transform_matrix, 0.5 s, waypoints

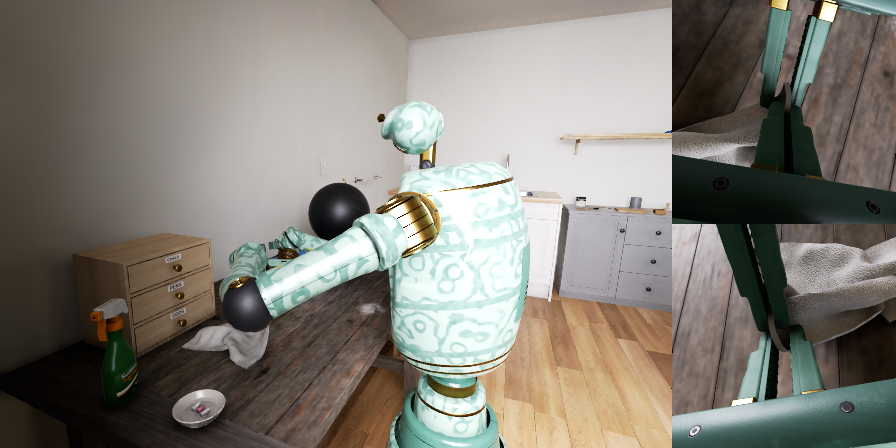R 501 54 110, -19 71 -67, 98 21 -5, 12. L 492 78 121, 9 -67 -73, -98 -19 5, 3. Base. Camera -95 922 539, 42 -89 -19, -91 -42 0
right matrix: -0.102 0.977 -0.186 0.501 0.668 0.206 0.715 0.054 0.737 -0.052 -0.674 0.110; gripper: 0.012
left matrix: 0.173 -0.980 0.094 0.492 -0.713 -0.191 -0.675 0.078 0.679 0.050 -0.732 0.121; gripper: 0.003
base: 0.000 0.000 0.000

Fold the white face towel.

right matrix: -0.105 0.977 -0.183 0.501 0.668 0.206 0.716 0.054 0.737 -0.047 -0.674 0.110; gripper: 0.003
left matrix: 0.172 -0.981 0.093 0.492 -0.713 -0.189 -0.675 0.078 0.679 0.050 -0.732 0.121; gripper: 0.004
